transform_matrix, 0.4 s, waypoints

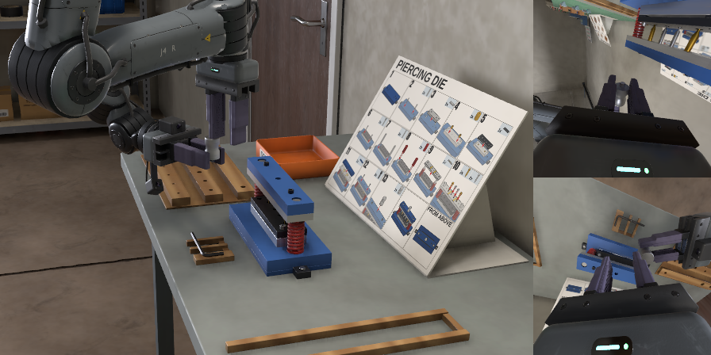R 245 -5 210, 0 -1 -100, -50 87 -1, 38. L 228 41 155, 50 -87 0, 87 50 0, 24. Base. Camera -65 -1207 605, 28 89 -35, 96 -29 1
right matrix: -0.868 -0.497 0.001 0.245 -0.497 0.868 -0.006 -0.005 0.002 -0.006 -1.000 0.210; gripper: 0.038
left matrix: -0.004 0.867 0.499 0.228 -0.003 0.499 -0.867 0.041 -1.000 -0.005 0.001 0.155; gripper: 0.024
base: 0.000 0.000 0.000

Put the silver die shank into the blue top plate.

right matrix: -0.868 -0.497 -0.002 0.232 -0.497 0.868 -0.001 0.037 0.002 0.000 -1.000 0.215
left matrix: -0.003 0.868 0.497 0.228 -0.004 0.497 -0.868 0.041 -1.000 -0.004 0.002 0.155; gripper: 0.000
